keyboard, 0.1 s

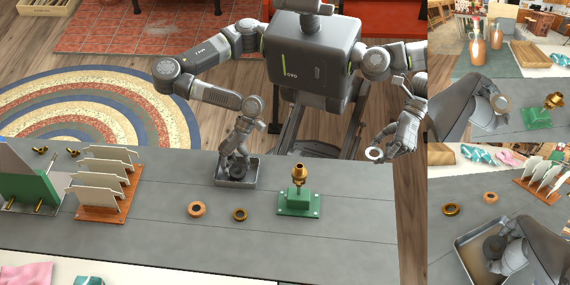R -60 1307 1056, 13 93 -35, -94 0 -35, 35, tips 15 11 125, 14 78 126, 6 45 63, -10 43 56, -22 42 51. L 336 1097 918, -67 74 -1, 0 0 100, 26, tips 15 -19 124, 16 -75 125, 6 -45 62, -10 -43 56, -22 -42 51. Camera 1329, -8 74 67, 99 10 0

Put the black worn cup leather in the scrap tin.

R> r1 index 0 1 0 L> x15
